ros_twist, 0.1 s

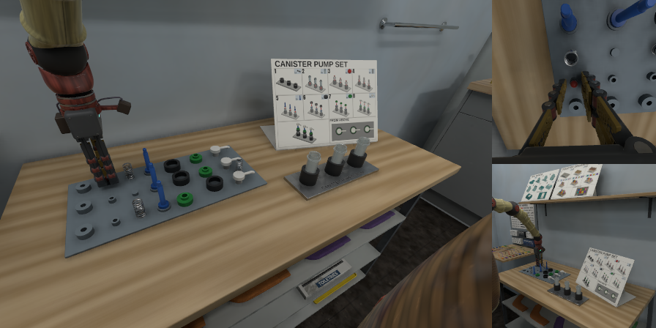R 681 375 37, 0 0 -100, -98 -19 0, 28. Base. Camera 156 201 397, 76 -29 -57, -32 -95 6

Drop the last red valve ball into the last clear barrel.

twist: {linear: {x: 0.000, y: 0.000, z: 0.000}, angular: {x: -0.05, y: 0.00, z: 0.01}}
gripper: {position: 0.010}
cmd_vel: {linear: {x: 0.000, y: 0.000}, angular: {z: 0.00}}
